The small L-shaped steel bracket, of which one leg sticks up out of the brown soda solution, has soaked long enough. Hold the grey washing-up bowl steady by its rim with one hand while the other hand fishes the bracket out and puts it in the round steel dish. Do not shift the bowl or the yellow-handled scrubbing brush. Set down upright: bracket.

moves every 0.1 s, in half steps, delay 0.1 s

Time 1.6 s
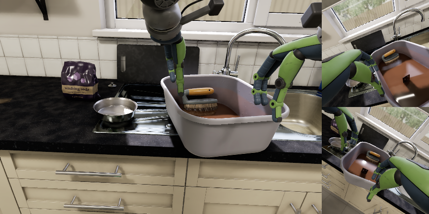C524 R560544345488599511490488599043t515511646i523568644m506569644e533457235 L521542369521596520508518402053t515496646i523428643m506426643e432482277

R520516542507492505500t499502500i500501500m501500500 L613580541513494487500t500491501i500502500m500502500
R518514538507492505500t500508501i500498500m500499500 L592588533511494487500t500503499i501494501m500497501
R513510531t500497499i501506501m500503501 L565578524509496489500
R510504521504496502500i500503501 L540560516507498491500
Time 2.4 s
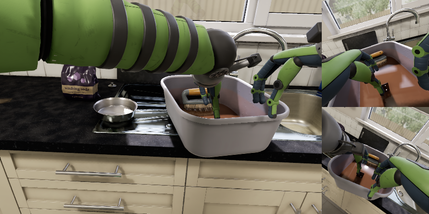C524 R565547354484598515485483597039t515515646i523569644m506568643e535461246 L541561377528592527514524404054t515494646i523425644m506425644e449508282

hold
L498498498
R498496496
R496494496
hold
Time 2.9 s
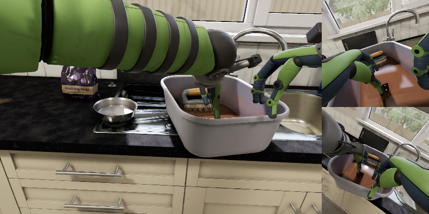C524 R565547354484598515485483597039t515515646i523569644m506568643e535460246 L541561378528592527514524404054t515494646i523425644m506425644e449508282

hold
hold
R496508496t500504500i500496500m500497500 L500506496t500497500i500503500m500504500
R495520494t500505500i500494500m500495500 L504516496t500495500i500505500m500505499
R495534494t500505500 L508532495t500495500m500505499
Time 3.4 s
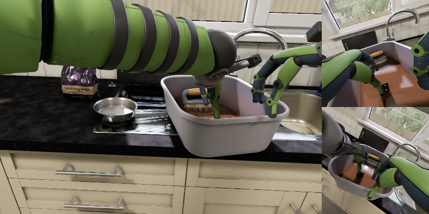C524 R564548353484598515485483597035t515516647i523567644m506567643e535460246 L542561377528592527514524404051t515492646i523426644m506426644e449509282

R498540496t500505500i500494500m500495500 L510542495t500495500i500505500m500505500
R498536498t500505500i500494500m500495500 L508546495t499495500i500505500m500504500
R498526498t500505500i500494500 L504544496t499495500i500505500m500504500
R498514496t500505500i500494500m500495500 L502532496t500495500i500505500m500505500
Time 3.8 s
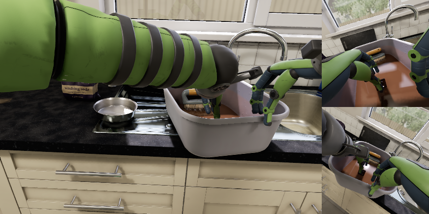C524 R564554353484598515485483597022t515523647i523559644m506560643e536462248 L543569377528592527514524404037t515484646i523433644m506432643e451513282

Rt500505500i500494500m500495501 L500522496t500495500i500505500
R498500498t500499500i500494500m500495500 Lt500495500i500505500m500504500
Ri500494500m500495500 L496504498t500495500i500505500m500505500
Ri500494500m500494500 Lt500495500i500505500
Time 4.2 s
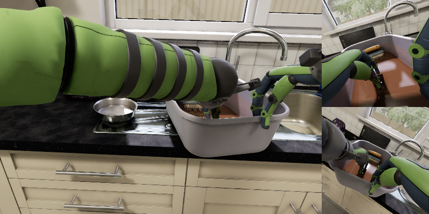C524 R564556353484598515485483597013t515525647i523552644m506554644e537462249 L544573377528592528514524404025t515478647i523439644m506437643e452514281

Ri500497500m500495500 Lt500495500i500505500m500504500
Ri500500499m500495500 Lt500495500i500505500m500505500
Rt500503500i499496498m500499499 Lt500495499i500505500
R498498496t500511500i498492496m500497498 Li500505500m500505500
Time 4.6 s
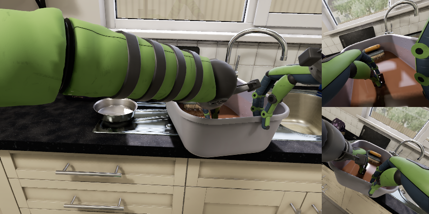C524 R564556353484598515485483597012t515523647i523550644m506550645e537462249 L544573377528592527514524404013t515473647i523445644m506443643e452514281

Rt501519500i497487495m500495497 Lt500496499i500505500m500505500
Rt501521499i497487494m499493496 Lt500495499i500505500m500505500
Ri497486494 Lt500501500i499500500m500505500
Lt499500500i499502500m500501500
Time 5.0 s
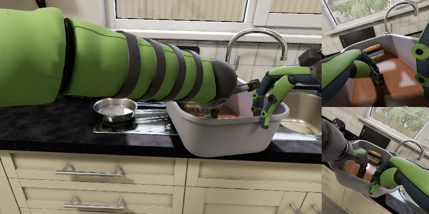C524 R564556353484598515485483597007t515527647i523549644m506550644e537462249 L544573377528592528514525404002t515466646i524450644m506449644e452514281

Lt500493500i498506498m500502499
Lt501483499i498510496m500503498
Lt502478497i498512494m500505497
Lm500506496
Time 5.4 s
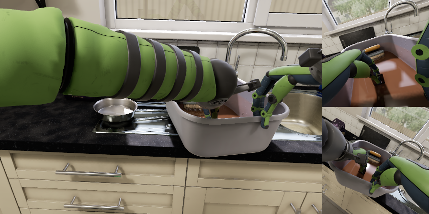C524 R564556353484598515485482597007t515527647i523549644m505550644e537462248 L544573377528592528514525404000t515465646i523451644m506449644e452514281

hold
L496494496m499507496
Lt502482498
hold
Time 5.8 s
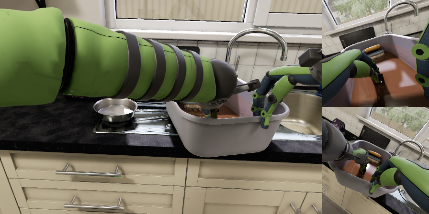C524 R564556353484598515485482597007t515527647i523549644m505550644e537462248 L543573377528592528514525404000t515464646i524451644m506448643e452513281

hold
L496486496
L492470499
L486438501
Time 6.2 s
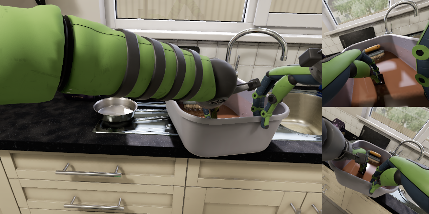C524 R564556353484598515485482597007t515527647i523549644m505550644e537462248 L543572377528592527514524404000t515464646i524451644m506449643e451512281

L478412504
L467384509502498500500
L455372513
L438368520504498500500
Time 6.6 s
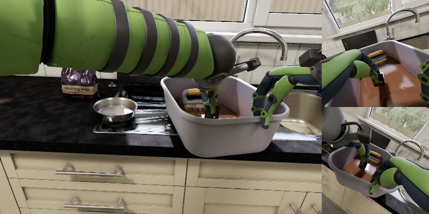C524 R564556353484598515485482597007t515527647i523549644m505550644e537462248 L540557378528592528514525404000t515464646i524451644m506449643e447504281

L422376528e439426510
L401396534504500502500
L385416540
L374438545504500502500
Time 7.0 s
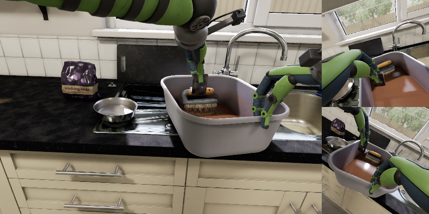C524 R564556353484598515485482597007t515527647i523548644m505550644e537462249 L529539383528591530515527405000t515464646i524451644m506449643e439494282

L366458550504498500500
L362478550
L359494553502498500500t503481498
L360508551502498500500
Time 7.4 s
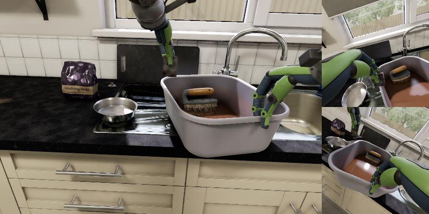C524 R564556353484598515485482597007t515527647i523548644m505550644e537462249 L505531392528591532515529405000t515464646i524451644m506449643e421479283

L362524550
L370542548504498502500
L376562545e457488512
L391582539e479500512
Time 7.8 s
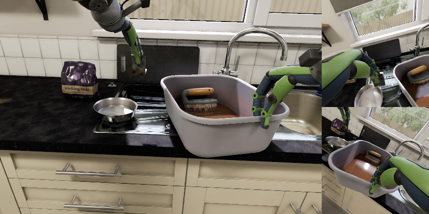C524 R564556353484598515485482597007t515527647i523548644m505550644e537462249 L482536401527590534516530406000t515464646i524451644m506449643e411474284

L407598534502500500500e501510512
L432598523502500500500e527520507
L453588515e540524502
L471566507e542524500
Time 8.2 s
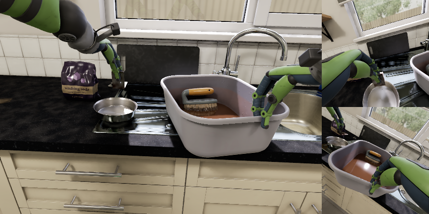C524 R564556353484598515485482597007t515527647i523548644m505550644e537462249 L468550407527590535516531406000t515464646i524451644m506449643e411475285

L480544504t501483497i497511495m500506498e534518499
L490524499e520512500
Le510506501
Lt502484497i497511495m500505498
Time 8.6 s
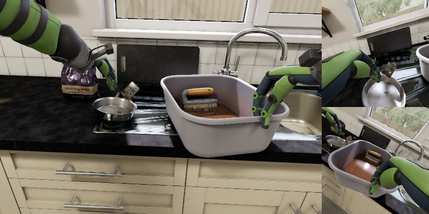C524 R564556353484598515485482597007t515527647i523548644m505550644e537462249 L465560408527590535516532407000t514459646i523453643m506452643e418478285

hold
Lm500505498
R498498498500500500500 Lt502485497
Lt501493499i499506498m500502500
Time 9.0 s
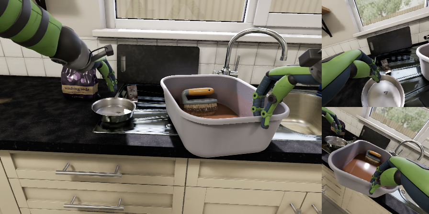C524 R564556353484598515485482597007t515527647i523548644m505550644e537462249 L464560408527590535516532407000t514459646i523453643m506452643e418478285

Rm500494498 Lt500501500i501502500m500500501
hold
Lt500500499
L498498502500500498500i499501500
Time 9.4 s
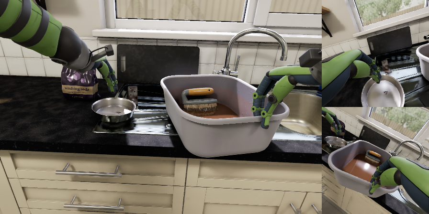C524 R564556353484597516485482597007t515527647i523548644m506550644e537462249 L465560408527590535516532407000t514462645i524453644m506452643e418478285

L499498512501498494500t500506500i501495500m500494500
L503498530503498490500t500518501i501486500m500486500
L508498556504494481500t500524501i500484500m500488500
L512500575505494473500i500485500m500487500
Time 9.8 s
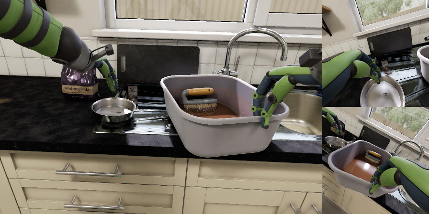C524 R564556353484597516485482597007t515527647i523548644m506550644e537462249 L465560411530588536518532407012t514471646i525445644m506443643e419481288

L511500589507492467500i499491500
Ri498487495m500494497 L514500593508492465500i499496500
L516498595508490465500t501501500
L518500597508490465500
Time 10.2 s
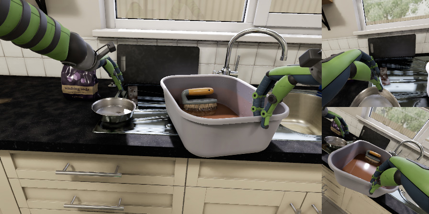C524 R564556353484597516485482597007t515527647i524548645m506550644e537462248 L469560427543581540528531409036t514485646i524433644m506433643e420492297

L516502597508490465500
L516512595507492467500
L515528585506494475500
L509546571504496481500
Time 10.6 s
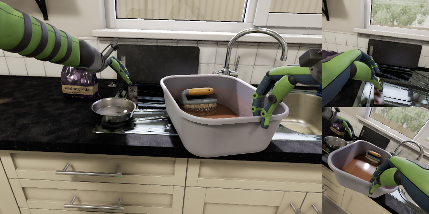C524 R564556353484597516485482597007t515527647i524548645m506550644e537462248 L473561443555570546538527412037t515485646i524433644m506433643e415509310

L505558550
L501564530
L501558512
L500548504
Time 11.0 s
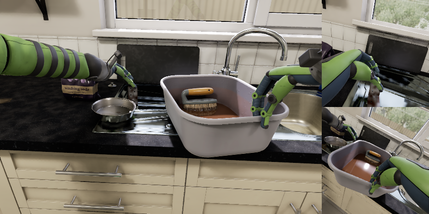C524 R564556353484597516485482597007t515527647i524548645m506550644e537462248 L474570452559566547541526413037t515485646i524433644m506433643e414525317

L500532498
L498520498
hold
L498502496
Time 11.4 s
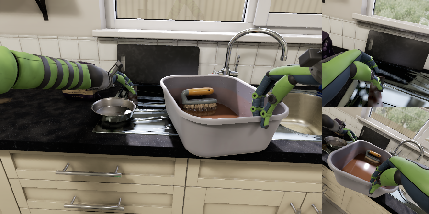C524 R564556353484597516485482597007t515527647i525548645m506550644e537462248 L475576453559566547541526413037t515485646i524433644m506433643e415529317

hold
hold
hold
hold
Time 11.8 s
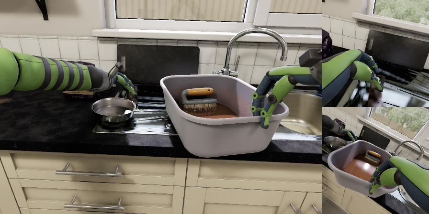C524 R564556353484597516485482597007t515527647i525548645m506550644e537462248 L475577453559566547541526413037t515485646i524433644m506433643e415529317

hold
hold
Rt502518499i496487494 L497498494
hold
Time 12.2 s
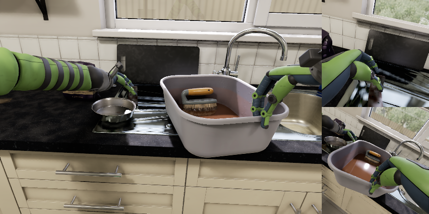C524 R564556353484597516485482597007t515527647i524548645m506550644e537462248 L475577453559566547541526413037t515485646i524433644m506433643e415529317

hold
hold
Lt500499500i500501500m500501500
Lt500495500i500505500m500505500
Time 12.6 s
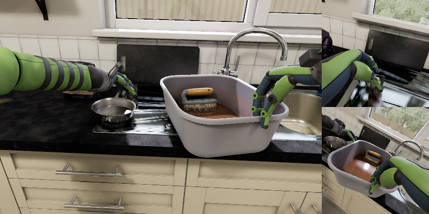C524 R564556353484597516485482597007t515527647i524548645m506550644e537462248 L475577452559566547541526413037t515485646i524433644m506433643e416528317

hold
Lt500495500i500505500m500505500
Lt500495500i500505500m500505500
Lt500495500i500505500m500505500
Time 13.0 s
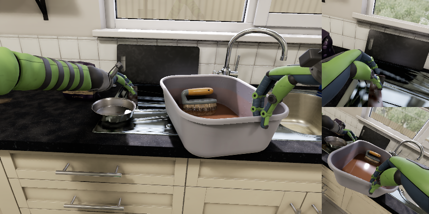C524 R564556353484597516485482597007t515527647i524548645m506550644e537462248 L475577452559566547541526413026t515479647i524439644m506439643e416528317

Lt500495500i500505500m500505500
Lt500495500i500506500m500505500
Lt500495500i500505500m500505500
Lt500496500i500506500m500505500
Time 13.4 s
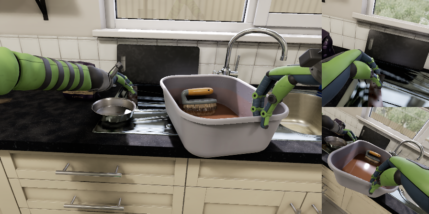C524 R564556353484597516485482597007t515527647i524548645m506550644e537462248 L475577452559566547541526413013t515474647i524445644m506445644e416528317

Lt500496500i499506500m500505500
Lt500496499i499506500m500505500
Li500506500m500505500
Lt500501500i500501500m500505500
